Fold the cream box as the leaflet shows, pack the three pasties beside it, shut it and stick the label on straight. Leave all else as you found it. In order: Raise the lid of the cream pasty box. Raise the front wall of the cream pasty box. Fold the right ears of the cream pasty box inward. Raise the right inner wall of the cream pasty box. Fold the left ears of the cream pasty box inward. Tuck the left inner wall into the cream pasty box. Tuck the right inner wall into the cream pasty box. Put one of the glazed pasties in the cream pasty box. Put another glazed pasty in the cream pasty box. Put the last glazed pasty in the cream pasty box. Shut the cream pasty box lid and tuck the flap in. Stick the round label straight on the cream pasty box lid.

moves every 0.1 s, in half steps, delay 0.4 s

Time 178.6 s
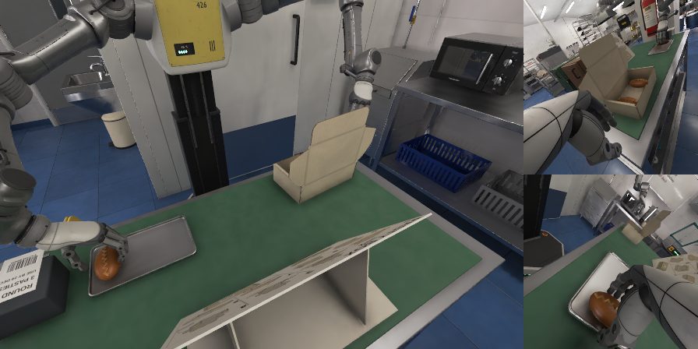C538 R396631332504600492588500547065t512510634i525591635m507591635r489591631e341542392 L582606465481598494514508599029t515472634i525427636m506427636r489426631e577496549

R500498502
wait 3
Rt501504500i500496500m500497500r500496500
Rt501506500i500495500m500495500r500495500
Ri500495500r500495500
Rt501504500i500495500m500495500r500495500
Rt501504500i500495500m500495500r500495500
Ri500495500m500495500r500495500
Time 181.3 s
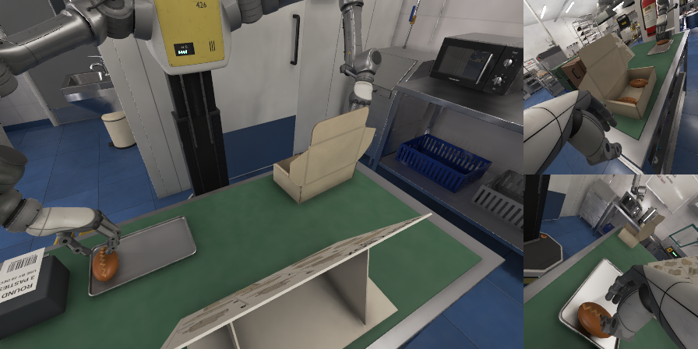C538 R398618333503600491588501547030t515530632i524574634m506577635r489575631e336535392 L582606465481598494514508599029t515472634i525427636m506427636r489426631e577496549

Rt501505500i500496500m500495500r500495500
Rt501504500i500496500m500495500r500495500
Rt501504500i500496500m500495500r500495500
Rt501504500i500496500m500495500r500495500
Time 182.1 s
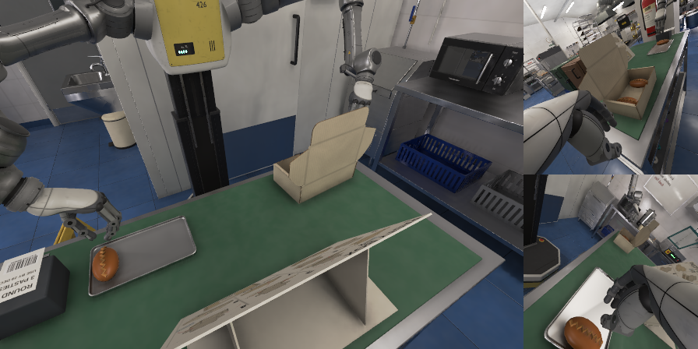C538 R403609336504600492588501547018t516534634i525567635m506567636r489565631e334529392 L582606465481598494514508599029t515472634i525427636m506427636r489426631e577496549

Rt501504500i500496500m500494500r500496500
Rt501504500i500495500m500494500
Rt500499500i500499500m500501499r500504500
R496502501t499494500i500505500m500508499r500509500
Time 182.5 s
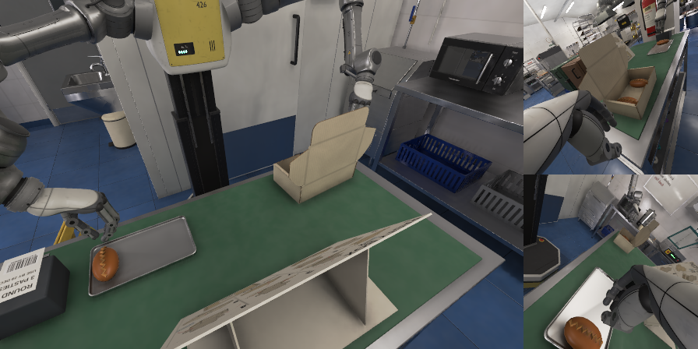C538 R403610336504600492588501547007t517539634i525563635m506561636r489559631e334529392 L582606465481598494514508599029t515472634i525427636m506427636r489426631e577496549

R493508498499502502500t498491500i500510500m500512500r500509499
R490512494t498489500i500512500m500513501r500510500
R488512495499502502500t498489500i500512500m500512500r500511500
R488512495499502502500t498489500i500511500m500511500r500512501
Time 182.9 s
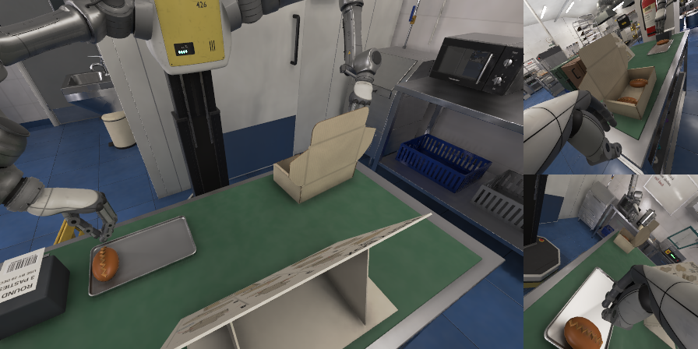C538 R403609336504600492588501547001t517541634i525559635m506557635r489558631e334529392 L582606465481598494514508599029t515472634i525427636m506427636r489426631e577496549

R489514497497502503500t498489500i500511500m500511500r500513500
R489514497497502503500t498489500i500511500m500511500r500513500
R489512497499502504500t498489500i500511500m500511500r500512500
R488512495499502504500t498489500i500511500m500511500r500511500
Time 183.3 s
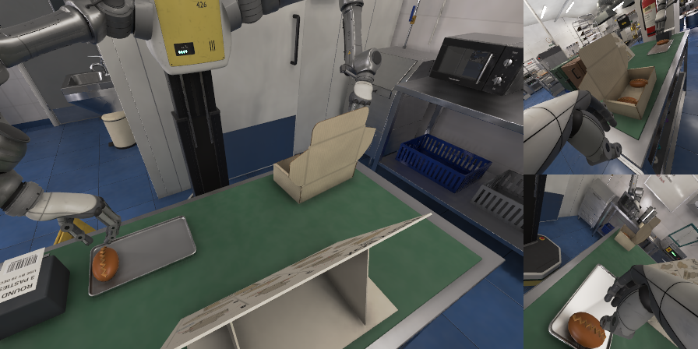C538 R401612335502600491589502546029t515528634i525573635m506573635r489572631e334530392 L582606465481598494514508599029t515472634i525427636m506427636r489426631e577496549

R490514494t499492500i500508500m500508500r500508500
R491518496499502502500r500505500
R494522500
R496528501498500500500
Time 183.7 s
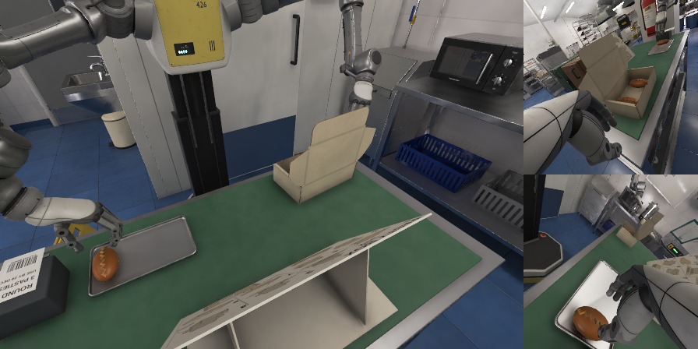C538 R399615334499600490589505545057t513515634i525587635m506587635r489588631e335531392 L582606465481598494514508599029t515472634i525427636m506427636r489426631e577496549

R498534500
R498536500
R498536500
R499536502
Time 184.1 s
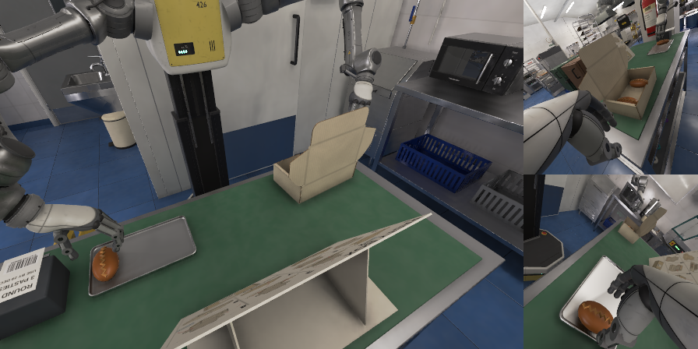C538 R397619333498599490590507544069t512509634i525593635m506593635r489594631e336533392 L582606465481598494514508599029t515472634i525427636m506427636r489426631e577496549

R499534502e519518495
R501524504
hold
R499500502
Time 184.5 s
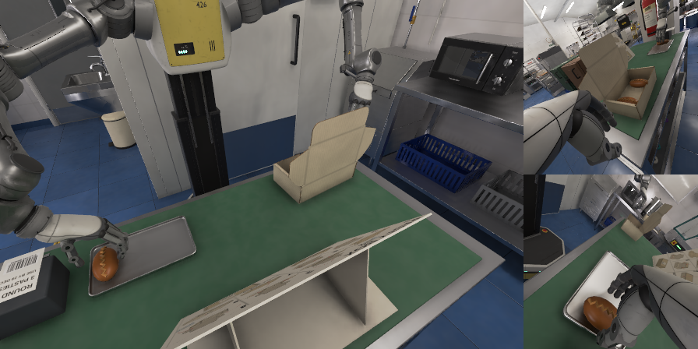C538 R397627332498599489589507544069t512509634i525593635m506593635r489594631e338538392 L582606465481598494514508599029t515472634i525427636m506427636r489426631e577496549

hold
Ri500499500m500499500r500499500
Rt501503500i500495500m500496500r500496500
Rt501504500m500495500r500495500
